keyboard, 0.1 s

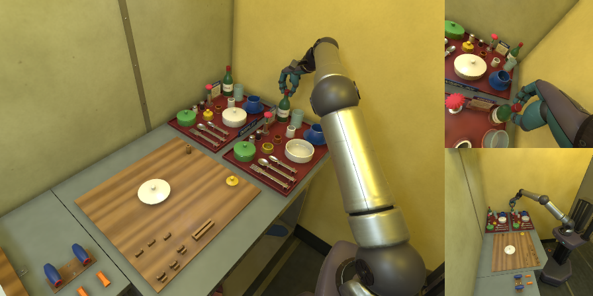R 258 567 963, 0 100 1, -52 -1 86, 16, tips 15 30 124, 24 63 125, 7 61 126, -10 43 56, -22 41 51. Base. Camera 707, 0 67 74, 100 -1 0

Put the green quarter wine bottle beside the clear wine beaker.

> z19 index 0 2 0 middle 0 2 -1 ring 0 -2 1 little 0 -3 3
